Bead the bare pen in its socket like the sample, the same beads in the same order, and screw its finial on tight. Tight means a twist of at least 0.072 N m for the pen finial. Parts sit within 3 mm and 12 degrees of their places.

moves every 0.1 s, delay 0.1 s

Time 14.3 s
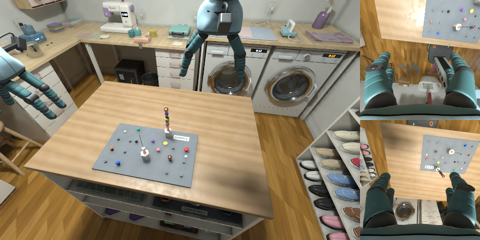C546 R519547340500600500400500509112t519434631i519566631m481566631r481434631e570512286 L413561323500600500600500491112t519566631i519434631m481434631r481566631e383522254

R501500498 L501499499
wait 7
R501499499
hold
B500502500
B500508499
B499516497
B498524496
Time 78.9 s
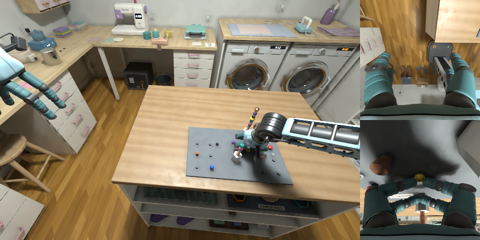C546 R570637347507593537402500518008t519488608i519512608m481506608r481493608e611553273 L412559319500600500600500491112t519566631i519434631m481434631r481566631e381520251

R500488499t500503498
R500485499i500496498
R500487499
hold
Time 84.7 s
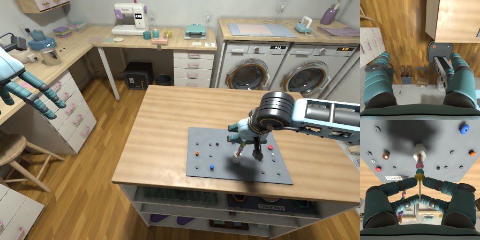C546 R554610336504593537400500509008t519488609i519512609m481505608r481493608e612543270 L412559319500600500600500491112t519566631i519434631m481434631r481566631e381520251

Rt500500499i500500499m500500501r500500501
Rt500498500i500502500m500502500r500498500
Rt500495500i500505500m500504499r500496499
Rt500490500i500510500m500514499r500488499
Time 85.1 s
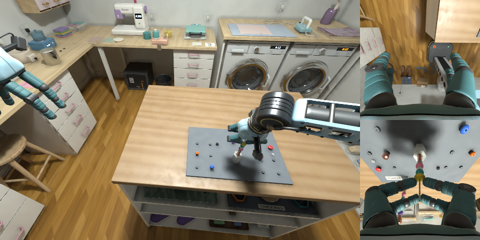C546 R554610336504593537400500509011t519486609i519513609m481507609r481491609e612543270 L412559319500600500600500491112t519566631i519434631m481434631r481566631e381520251

Rt500493500i500507500m500513500r500488500
hold
hold
Rm500502500
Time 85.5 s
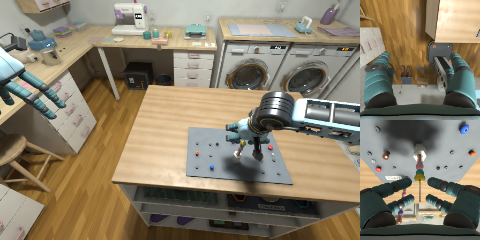C546 R554610336504593537400500509025t519479609i519520609m481520609r481480609e612543270 L412559319500600500600500491112t519566631i519434631m481434631r481566631e381520251

hold
R501499499
hold
R501496499
R500491499
R500481499e500491498
R500470500500499500500e501487496
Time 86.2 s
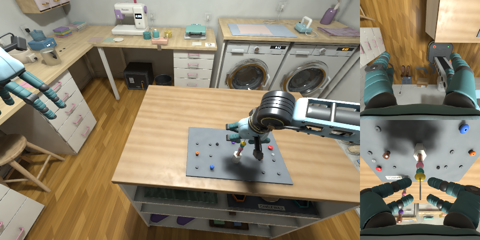C546 R554609336503593537400500509025t519479609i519520609m481520609r481479609e612543270 L412559319500600500600500491112t519566631i519434631m481434631r481566631e381520251

R495465504497493500500e496485501
R486469512492482500500
R476489520486471499500
R469517526482464498500
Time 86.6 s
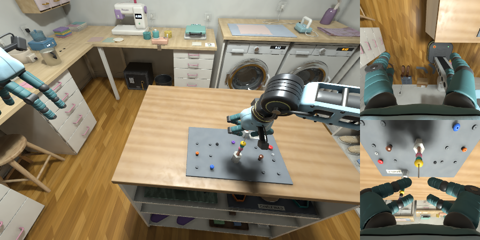C546 R552601337500595533400501497025t519479609i519520609m481520609r481479609e610541273 L412561318500600500600500492112t519566631i519434631m481434631r481566631e382523249

R467541527482462496500
R469555526483462494500
R473559522486466494500
R478559516489472494500
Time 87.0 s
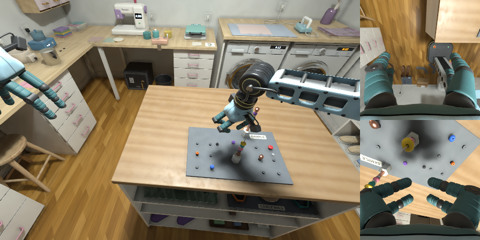C546 R542608345495599513408500461025t519479609i519520609m481520609r481479609e598542284 L412559319500600500600500491112t519566631i519434631m481434631r481566631e381520251

R484554511493479495500
R490546506496487496500
R496536503499493498500
R499526501500497499500
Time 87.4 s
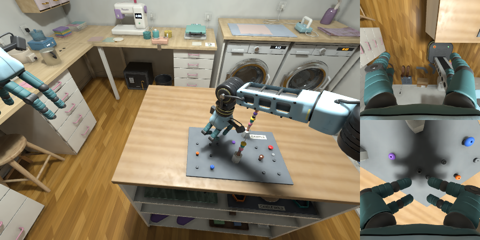C546 R536628350499600500422499437025t519479609i519520609m481520609r481479609e583554293 L412559319500600500600500491112t519566631i519434631m481434631r481566631e381520250

R501517500
R501510499
R501505499
hold
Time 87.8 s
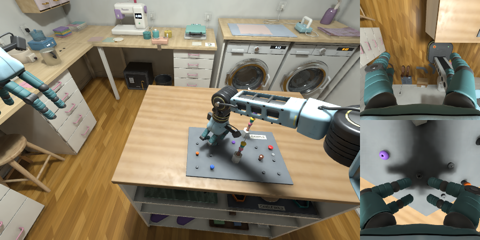C546 R536634351500600500423500436025t519479609i519520609m481520609r481479609e582556293 L412559319500600500600500491112t519566631i519434631m481434631r481566631e381520250

hold
hold
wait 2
R501504499t500501500i500497499m500498499r500503499
R501508499t500506497i500491495m500491495r500509495
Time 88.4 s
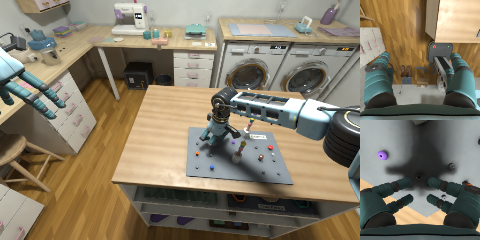C546 R536634351500600500423500436025t519479609i519520609m481520609r481479609e582556293 L412559319500600500600500491112t519566631i519434631m481434631r481566631e381520251

R501511499t500502499i500496498m500496498r500504498
R501511499t500507496i500490494m500490494r500510494
R501509499t500501501i500499501m500499501r500501501
R501507499t500499502i500503503m500503503r500497503
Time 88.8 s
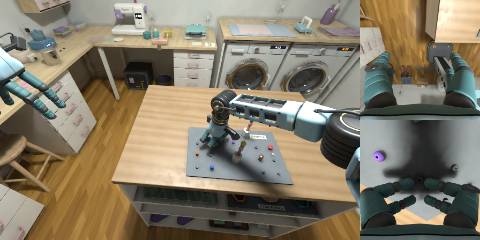C546 R536638351500600500423500436012t519484607i519512605m481513605r481487605e581558294 L412559319500600500600500491112t519566631i519434631m481434631r481566631e381520251

R500505499i500506504
R500503499
hold
hold
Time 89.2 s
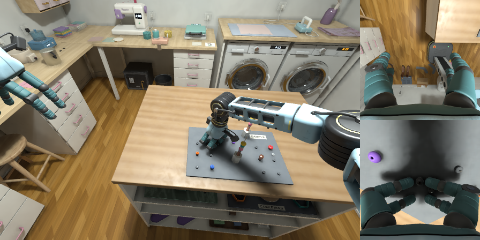C546 R536640351500600500423500436018t519483609i519517608m481516608r481484608e580559294 L412559319500600500600500491112t519566631i519434631m481434631r481566631e381520250

Rr500499501
Rt500500501
Rm500501501
Rr500498501
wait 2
Rt500505500i500495500m500495500r500505500
hold
Rt500505500m500495500
Rt500505500i500495500m500495500r500505500
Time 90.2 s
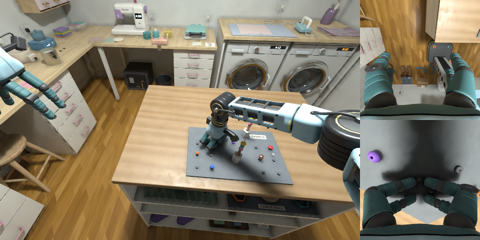C546 R536640351500600500423500436010t519487609i519513609m481513609r481487609e580559294 L412559319500600500600500491112t519566631i519434631m481434631r481566631e381520251

Rt500501500i500500501m500495500r500505500
Rt500499500i500501500m500495500r500505500
Rm500495500r500505500
Rm500495500r500505500
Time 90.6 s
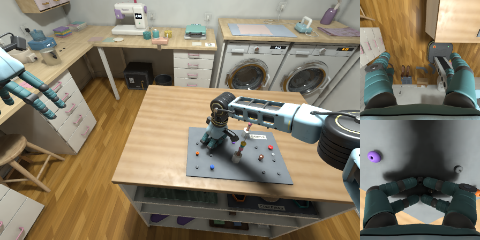C546 R536640351500600500423500436010t519488609i519513609m481507609r481493609e580559294 L412559319500600500600500491112t519566631i519434631m481434631r481566631e381520251

Rt500501500i500498500m500500499r500500499
Rt500503499i500496498m500498498r500502498
R501498499m500498497
R501494499i500496498r500503498
R501488499
R501482498t500502499i500496498
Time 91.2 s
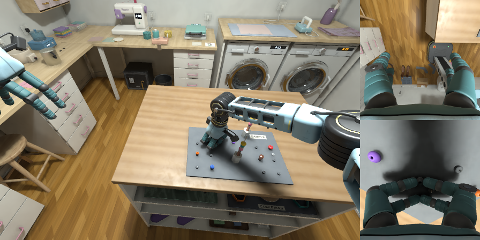C546 R536639351500600500423500436007t519489609i519512608m481506608r481493608e581558294 L412559319500600500600500491112t519566631i519434631m481434631r481566631e381520251

R501475498
R502468497
R506460494e511477496 Le501498501
R510452488500499500500
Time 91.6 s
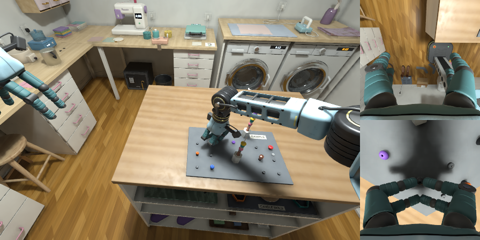C546 R536630350500600500423500436007t519489609i519512608m481506608r481493608e584553293 L412559319500600500600500491112t519566631i519434631m481434631r481566631e381520250

R516447481500497500500
R521445474500496500500
R524446470499496500500
R526450469499496500500
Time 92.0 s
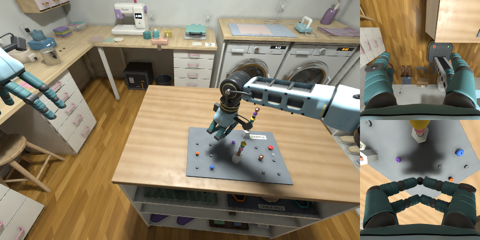C546 R541614344500600501425501434007t519489609i519512608m481506608r481493608e594543287 L412559319500600500600500491112t519566631i519434631m481434631r481566631e381520250

R524457471499496500500
R521466475499496500500
R516477480
R512487485499498500500
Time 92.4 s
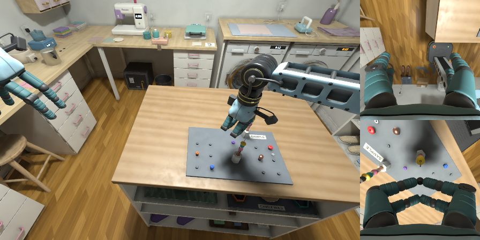C546 R548600336500600501428501430007t519489609i519512608m481506608r481493608e602539280 L412559319500600500600500491112t519566631i519434631m481434631r481566631e381520251

R508495490
R504500494
R502502497
hold
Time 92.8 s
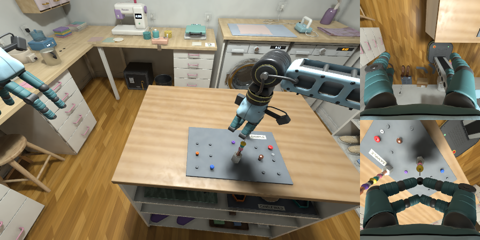C546 R550598333500600501429500429007t519489609i519512608m481506608r481493608e604538278 L412559319500600500600500491112t519566631i519434631m481434631r481566631e381520251

hold
hold
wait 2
R501501499
R501503500
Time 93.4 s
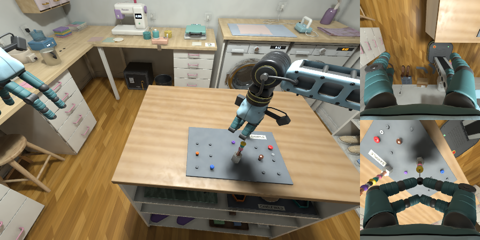C546 R550598333500600500429500429007t519489609i519512608m481506608r481493608e604539278 L412559319500600500600500491112t519566631i519434631m481434631r481566631e381520251

R501504500
R500505499
R500505499
R500506499
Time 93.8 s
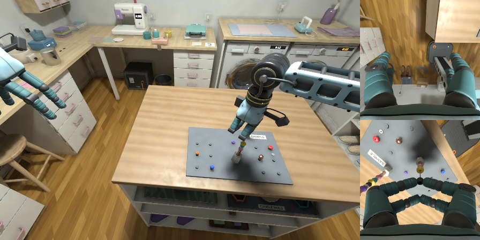C546 R550600333500600500429500429007t519489609i519512608m481506608r481493608e604539278 L412559319500600500600500491112t519566631i519434631m481434631r481566631e381520251

R501506499
R501506499
R501506499
R501506498
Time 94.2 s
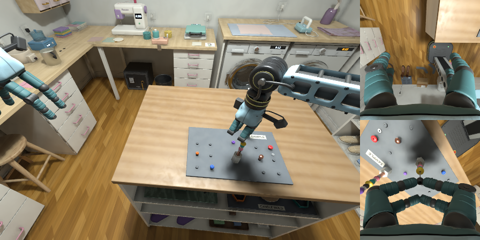C546 R550602333500600500429500429007t519489609i519512608m481506608r481493608e604540279 L412559319500600500600500491112t519566631i519434631m481434631r481566631e381520251

hold
hold
R500501499
hold
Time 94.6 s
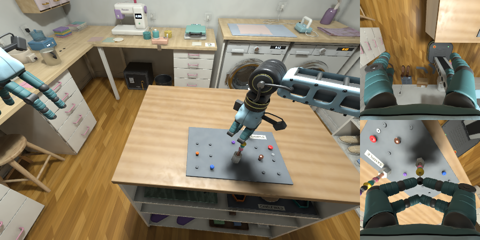C546 R550603333500600500429500429007t519489609i519512608m481506608r481493608e604540278 L412559319500600500600500491112t519566631i519434631m481434631r481566631e381520251

hold
hold
R501503499
R501507499
R501512498
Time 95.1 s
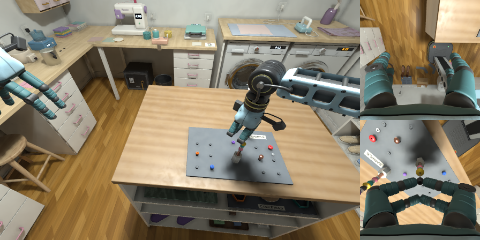C546 R550605333500600500429500429007t519489609i519512608m481506608r481493608e604541279 L412559319500600500600500491112t519566631i519434631m481434631r481566631e381520251

R501515498
R501514498
R501512499
R500508499500500500500
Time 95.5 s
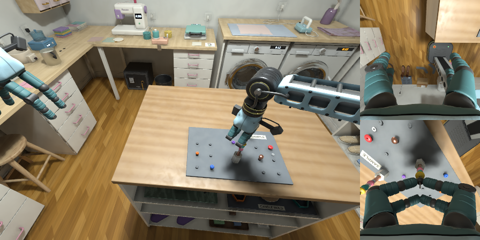C546 R550609333500600500429500429007t519489609i519512608m481506608r481493608e604543279 L412559319500600500600500491112t519566631i519434631m481434631r481566631e381520251

R500505499
hold
hold
R501500499
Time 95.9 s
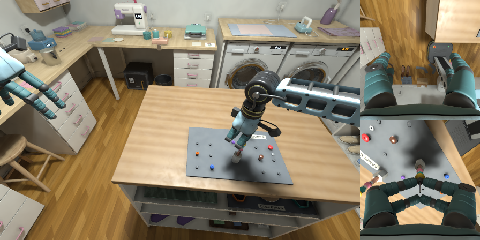C546 R550611333500600500429500429007t519489609i519512608m481506608r481493608e604543279 L412559319500600500600500491112t519566631i519434631m481434631r481566631e381520251

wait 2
Ri500498499m500499499r500501499
Rt500501500i500500501m500501500r500501500
Rt500498500i500502500m500502500r500498500
Rt500495500i500504500m500504500r500495500
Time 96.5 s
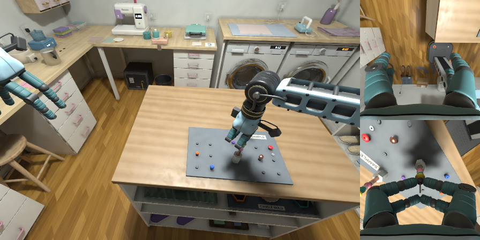C546 R550611333500600500429500429008t519489609i519513609m481507608r481493608e604543279 L412559319500600500600500491112t519566631i519434631m481434631r481566631e381520251

Rt500493500i500507499m500509500r500490500
Ri500505500m500509501
Rt500498500i500502500r500493501
hold
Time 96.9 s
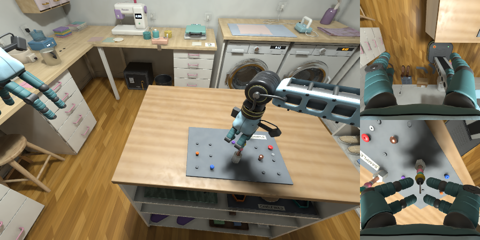C546 R550611333500600500429500429021t519482609i519518609m481516609r481484608e604543279 L412559319500600500600500491112t519566631i519434631m481434631r481566631e381520251

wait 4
R501496499
R501491499
R501481499500499500500
R501471499500498500500e500486497
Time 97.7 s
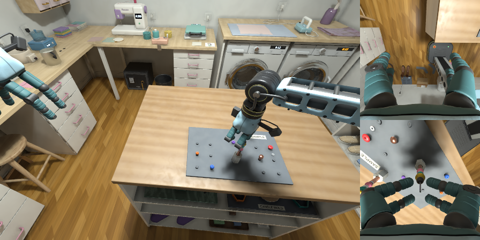C546 R551609333500600500429500429020t519482609i519518609m481517609r481482609e604543279 L412559319500600500600500491112t519566631i519434631m481434631r481566631e381520251

R507465498502490502500
R517467498503476504500
R529482497504461507500
R538504497505449510500
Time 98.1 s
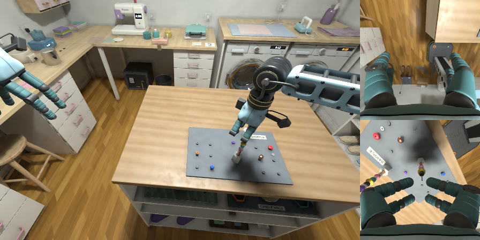C546 R553599333497600502441500419020t519482609i519518609m481517609r481482609e609540274 L411559319500600500600500491112t519566631i519434631m481434631r481566631e381520250

R544525496504443512500
R547538496502440513500
R549543496500438514500
R550545496498438514500
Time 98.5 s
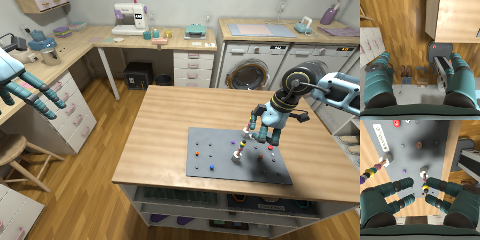C546 R568609332483598499502499400020t519482609i519518609m481517609r481482609e617550266 L412562318500600500600500492112t519566631i519434631m481434631r481566631e382523249

R548545496497441513500
R545544496496446511500e489517517
R537540497495454508500
R529534497496464505500
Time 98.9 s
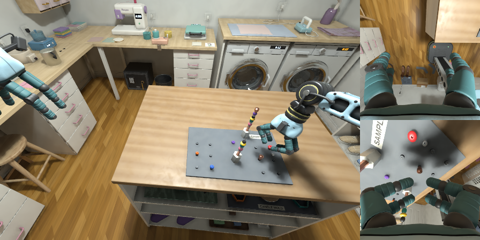C546 R582621331475595480562500422020t519482609i519518609m481517609r481482609e613554270 L412559319500600500600500491112t519566631i519434631m481434631r481566631e380520251

R519527498497476503500
R511521498499486501500
R505514498
R502508499
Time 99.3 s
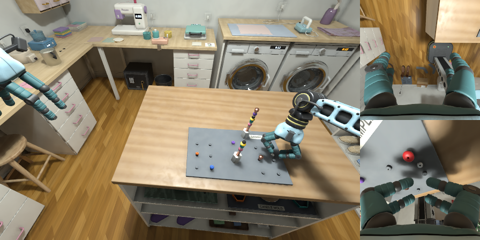C546 R589631330478593469581500441020t519482609i519518609m481517609r481482609e610558273 L411560319500600500600500491112t519566631i519434631m481434631r481566631e380521250

R500504499
hold
hold
hold
